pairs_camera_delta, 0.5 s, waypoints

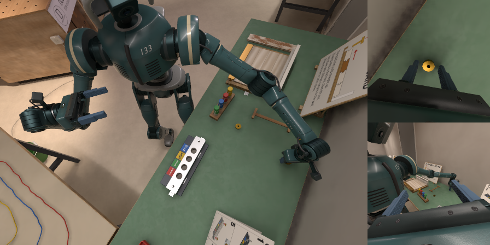R -257 -66 527, 96 -29 7, 26 72 -64, 110. L 480 174 760, 14 40 91, -99 5 13, 50. Base. Camera 1663, -13 -42 -90

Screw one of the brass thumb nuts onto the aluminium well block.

R: position x=+0 y=+0 z=+0 | L: position x=+1 y=+3 z=+7 rotation rx=-0.3 ry=+0.2 rz=+0.0
